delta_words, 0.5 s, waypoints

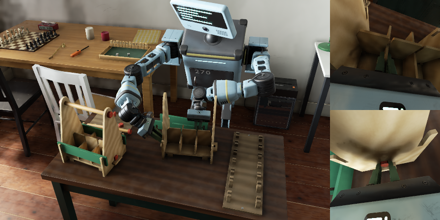R -40 960 1180, 74 66 -12, -16 0 -99, 21. L 133 940 1175, -14 61 -78, -99 -1 16, 6. Base. Camera 1010, -1 56 83, 100 2 0

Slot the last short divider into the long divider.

R down 6 near 1 tipaway 0 close 21 L down 1 near 1 close 6 B500500500
